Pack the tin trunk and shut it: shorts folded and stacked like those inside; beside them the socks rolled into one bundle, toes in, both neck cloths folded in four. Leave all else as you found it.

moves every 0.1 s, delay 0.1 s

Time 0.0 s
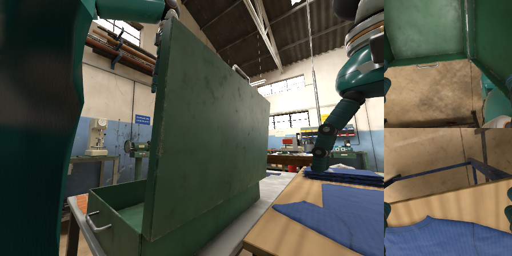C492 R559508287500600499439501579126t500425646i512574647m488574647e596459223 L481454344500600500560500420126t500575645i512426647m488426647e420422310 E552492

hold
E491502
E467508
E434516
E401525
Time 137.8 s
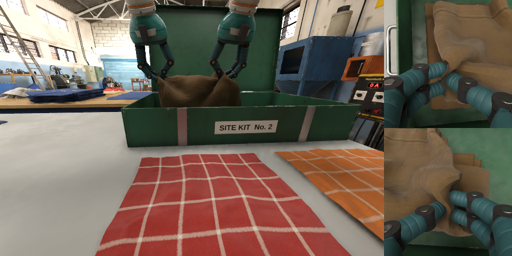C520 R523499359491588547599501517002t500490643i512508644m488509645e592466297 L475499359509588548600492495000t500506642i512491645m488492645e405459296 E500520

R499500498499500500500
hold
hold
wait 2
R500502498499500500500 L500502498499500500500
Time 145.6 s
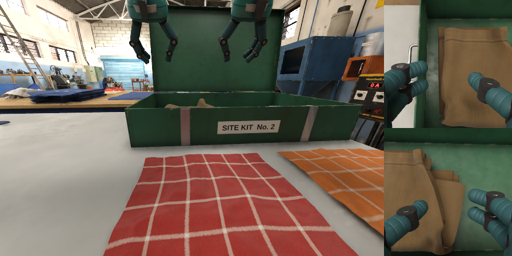C520 R532486360499581559599492511045t500469646i512530647m488530647e597460294 L475486360500581558600500500045t500531646i512470647m488470647e407453296 E500520

B498511500
B498512500
B497514500
B497515501
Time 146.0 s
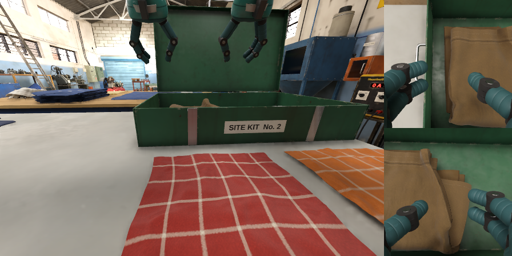C520 R532486360499581559599492511045t500469646i512530647m488530647e597460294 L475486360500581558600500500045t500531646i512470647m488470647e407453296 E500520

B497516501
B497517501
B497519500
B496520500
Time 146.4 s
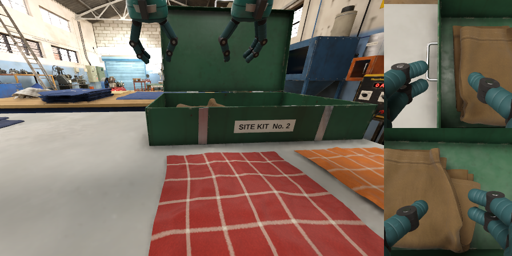C520 R532486360499581559599492511045t500469646i512530647m488530647e597460294 L475486360500581558600500500045t500531646i512470647m488470647e407453296 E500520

B496522501
B496523501
B496523501
B496524500
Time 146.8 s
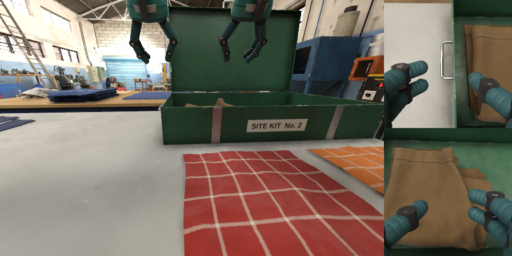C520 R532486360499581559599492511045t500469646i512530647m488530647e597460294 L475486360500581558600500500045t500531646i512470647m488470647e407453296 E500520

B495526501
B495527501
B495528501
B495529501
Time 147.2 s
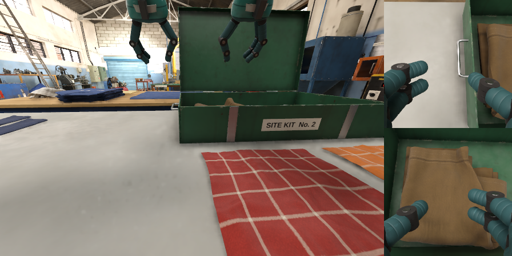C520 R532486360499581559599492511045t500469646i512530647m488530647e597460294 L475486360500581558600500500045t500531646i512470647m488470647e407453296 E500520

B494530501
B494531501
B494532501
B494533501
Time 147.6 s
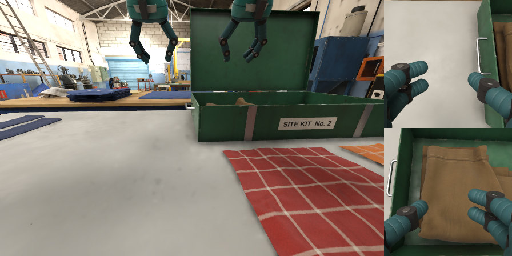C520 R532486360499581559599492511045t500469646i512530647m488530647e597460294 L475486360500581558600500500045t500531646i512470647m488470647e407453296 E500520

B494534501
B494534501
B494535501
B493536501
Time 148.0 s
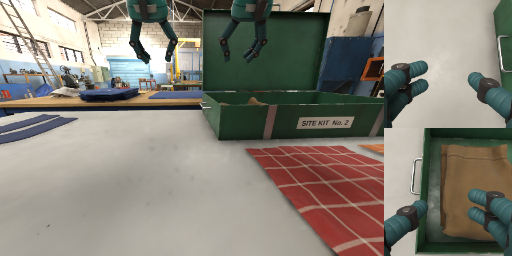C520 R532486360500581559599492511045t500469646i512530647m488530647e597460294 L475486360500581558600500500045t500531646i512470647m488470647e407453296 E500520

B493536501
B493537501
B493538501
B493538501
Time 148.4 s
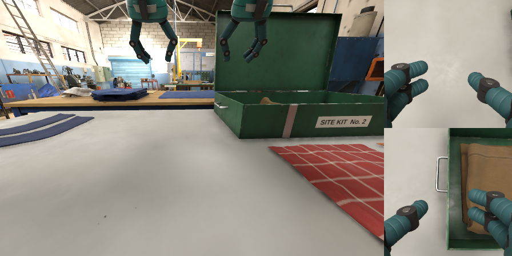C520 R532486360499581559599492511045t500469646i512530647m488530647e597460294 L475486360500581558600500500045t500531646i512470647m488470647e407453296 E500520

B493539501
B493539501
B493540501
B493540501
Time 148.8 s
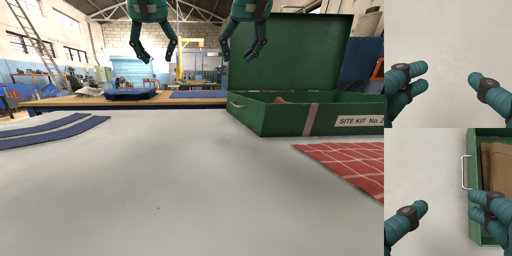C520 R532486360499581559599492511045t500469646i512530647m488530647e597460294 L475486360500581558600500500045t500531646i512470647m488470647e407453296 E500520

B493540502
B493541502
B492541501
B492542501
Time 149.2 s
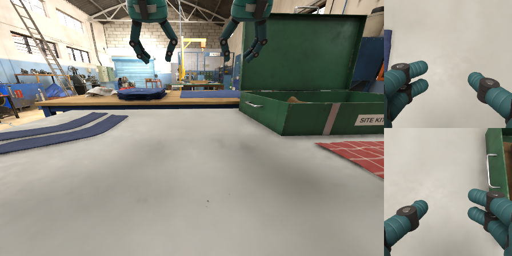C520 R532486360499581559599492511045t500469646i512530647m488530647e597460294 L475486360500581558600500500045t500531646i512470647m488470647e407453296 E500520

B492542501
B493541501
B493541501
B492542502
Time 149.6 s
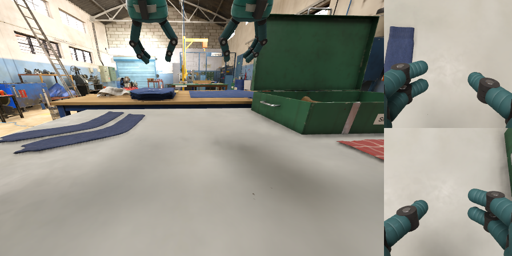C520 R532486360500581559599492511045t500469646i512530647m488530647e597460294 L475486360500581558600500500045t500531646i512470647m488470647e407453296 E500520

B492542502
B492542501
B493541501
B493541501
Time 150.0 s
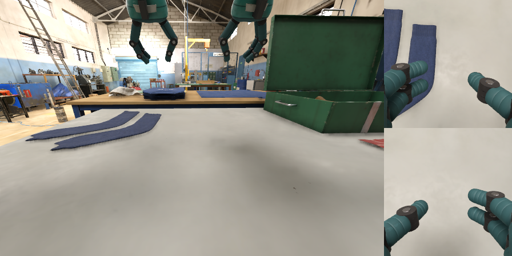C520 R532486360500581559599492511045t500469646i512530647m488530647e597460294 L475486360500581558600500500045t500531646i512470647m488470647e407453296 E500520

B492541501
B492541501
B493541501
B493540502
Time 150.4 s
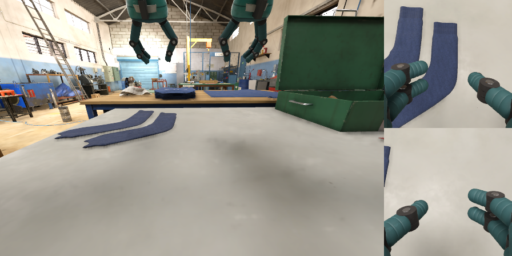C520 R532486360499581559599492511045t500469646i512530647m488530647e597460294 L475486360500581558600500500045t500531646i512470647m488470647e407453296 E500520

B493540502
B493539501
B493538501
B493538501
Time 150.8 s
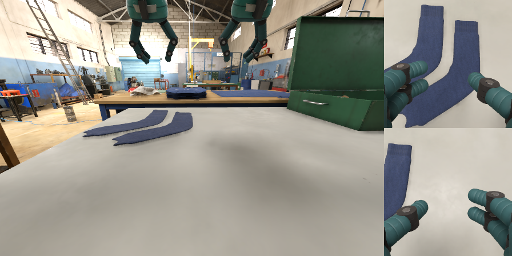C520 R532486360500581559599492511045t500469646i512530647m488530647e597460294 L475486360500581558600500500045t500531646i512470647m488470647e407453296 E500520

B493538501
B493537501
B493536501
B493535501
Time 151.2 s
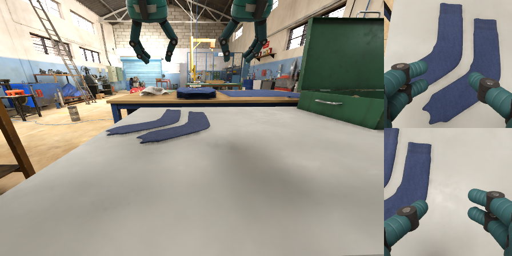C520 R532486360500581559599492511045t500469646i512530647m488530647e597460294 L475486360500581558600500500045t500531646i512470647m488470647e407453296 E500520

B494535501
B494534501
B494533501
B494533501
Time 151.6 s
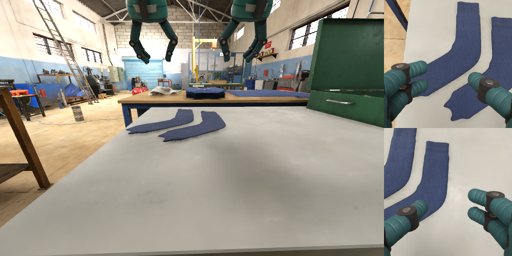C520 R532486360500581559599492511045t500469646i512530647m488530647e597460294 L475486360500581558600500500045t500531646i512470647m488470647e407453296 E500520

B494532501
B494530501
B495529501
B495528501
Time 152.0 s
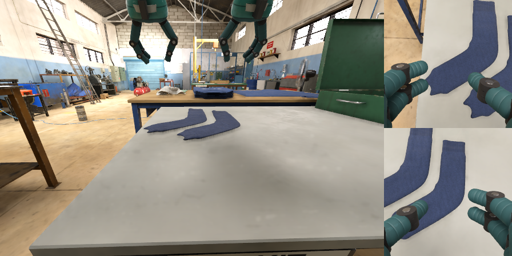C520 R532486360500581559599492511045t500469646i512530647m488530647e597460294 L475486360500581558600500500045t500531646i512470647m488470647e407453296 E500520

B495528501
B495527501
B495526501
B496524501
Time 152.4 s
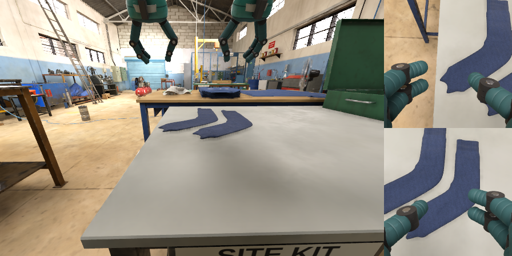C520 R532486360500581559599492511045t500469646i512530647m488530647e597460294 L475486360500581558600500500045t500531646i512470647m488470647e407453296 E500520

R501500500 B496523500
B496522500
B496521501
B496519501
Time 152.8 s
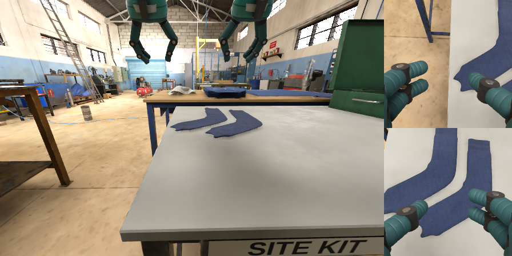C520 R532486360500581559599492511045t500469646i512530647m488530647e597460294 L475486360500581558600500500045t500531646i512470647m488470647e407453296 E500520

B497518501
B497517500
B497516500
B497514500
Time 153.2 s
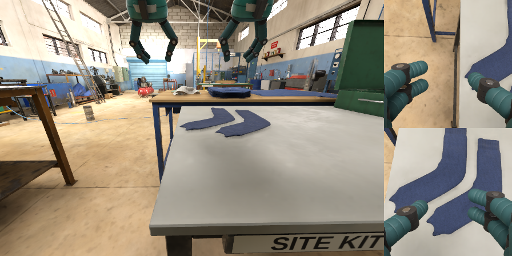C520 R532486360499581559599492511045t500469646i512530647m488530647e597460294 L475486360500581558600500500045t500531646i512470647m488470647e407453296 E500520

B498513501
B498512501
B498510500
B498509500
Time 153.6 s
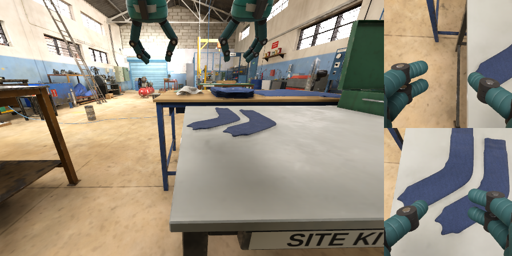C520 R532486360499581559599492511045t500469646i512530647m488530647e597460294 L475486360500581558600500500045t500531646i512470647m488470647e407453296 E500520

B499508500
B499506500
B499505500
B499503500
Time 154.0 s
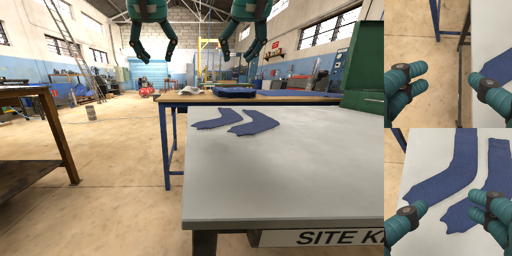C520 R532486360500581559599492511045t500469646i512530647m488530647e597460294 L475486360500581558600500500045t500531646i512470647m488470647e407453296 E500520

B500502500
hold
B500502498
B500504494
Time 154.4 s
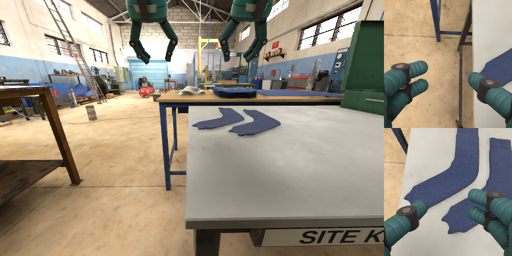C520 R532486360500581559599492511045t500469646i512530647m488530647e597460294 L475486360500581558600500500045t500531646i512470647m488470647e407453296 E500520

B500507490
B499509485
B499511481
B500514477
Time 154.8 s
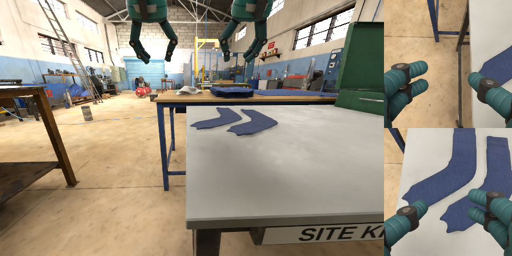C520 R532486360499581559599492511045t500469646i512530647m488530647e597460294 L475486360500581558600500500045t500531646i512470647m488470647e407453296 E500520

B500517473
B499519469
B499521466
B500523462
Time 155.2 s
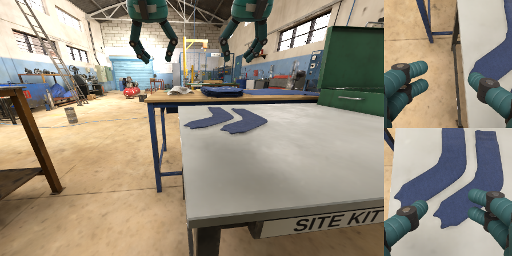C520 R532486360499581559599492512045t500469646i512530647m488530647e597460294 L475486360500581558600500500045t500531646i512470647m488470647e407453296 E500520

B500525459
B500527456
B500530453
B500531450
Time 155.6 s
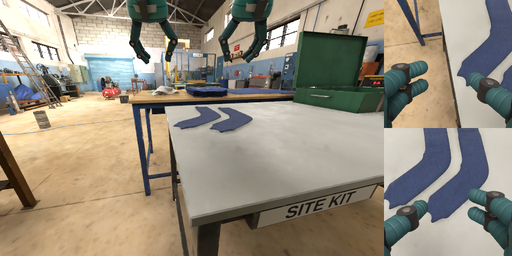C520 R532486360499581559599492512045t500469646i512530647m488530647e597460294 L475486360500581558600500500045t500531646i512470647m488470647e407453296 E500520

B500532447
B500534444
B500536442
B500536441
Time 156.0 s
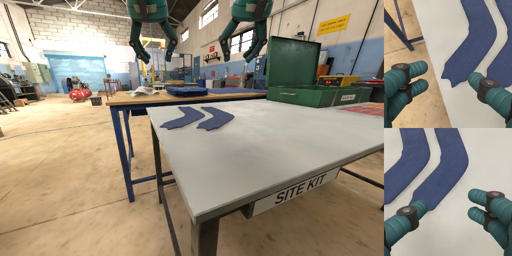C520 R532486360499581559599492511045t500469646i512530647m488530647e597460294 L475486360500581558600500500045t500531646i512470647m488470647e407453296 E500520

B500537439
B500538437
B500539436
B500540435
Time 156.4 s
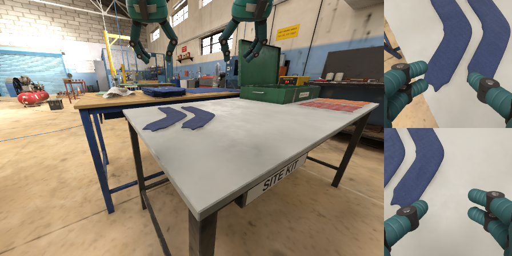C520 R532486360499581559599492512045t500469646i512530647m488530647e597460294 L475486360500581558600500500045t500531646i512470647m488470647e407453296 E500520

B501540435
B501541435
B500541434
B500540435
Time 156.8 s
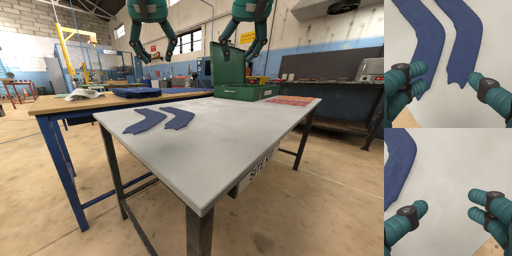C520 R532486360499581559599492512045t500469646i512530647m488530647e597460294 L475486360500581558600500500045t500531646i512470647m488470647e407453296 E500520

B500540435
B501539435
B501539436
B500538438
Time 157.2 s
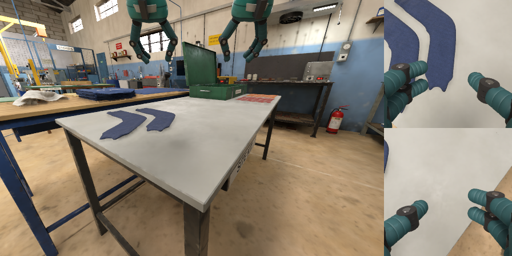C520 R532486360499581559599492512045t500469646i512530647m488530647e597460294 L475486360500581558600500500045t500531646i512470647m488470647e407453296 E500520

B500537440
B500536442
B500535443
B500533445
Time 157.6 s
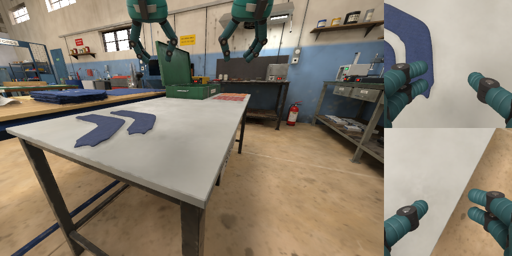C520 R532486360499581559599492512045t500469646i512530647m488530647e597460294 L475486360500581558600500500045t500531646i512470647m488470647e407453296 E500520

B500532448
B500531450
B500528454
B500527456
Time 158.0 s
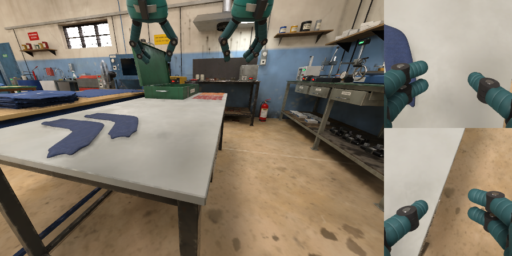C520 R532486360499581559599492512045t500469646i512530647m488530647e597460294 L475486360500581558600500500045t500531646i512470647m488470647e407453296 E500520

B499525460
B499523463
B500520467
B500518470
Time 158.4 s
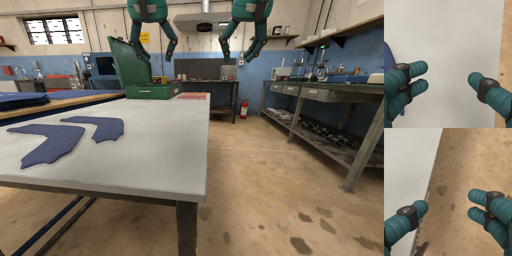C520 R532486360499581559599492512045t500469646i512530647m488530647e597460294 L475486360500581558600500500045t500531646i512470647m488470647e407453296 E500520

B500515474
B499513479
B499511483
B500508486
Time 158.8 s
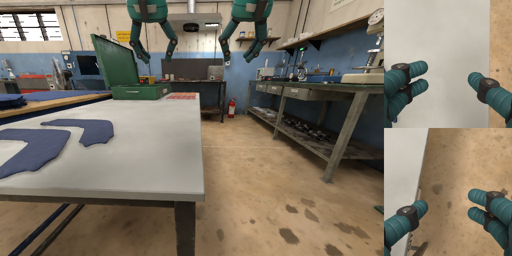C520 R532486360499581559599492512045t500469646i512530647m488530647e597460294 L475486360500581558600500500045t500531646i512470647m488470647e407453296 E500520

B500506490
hold
B500501499
B500502499
